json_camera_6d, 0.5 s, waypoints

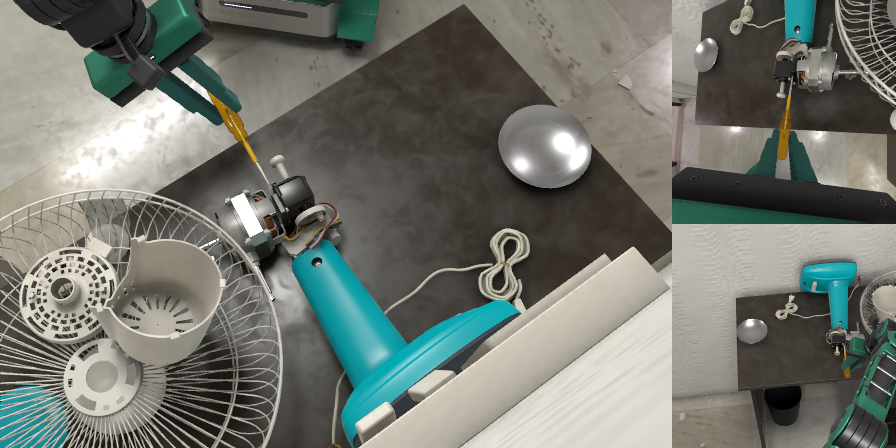R -139 -143 922, 42 30 85, -82 53 22, 17. Camera 901, 0 -35 -94
{"arm": {"position": [-0.139, -0.143, 0.922], "rotation": [0.388, 0.791, -0.473, -0.818, 0.532, 0.218], "gripper": 0.017}}

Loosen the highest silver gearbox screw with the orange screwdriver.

{"arm": {"position": [-0.134, -0.147, 0.923], "rotation": [0.568, 0.687, -0.453, -0.814, 0.390, -0.430], "gripper": 0.000}}
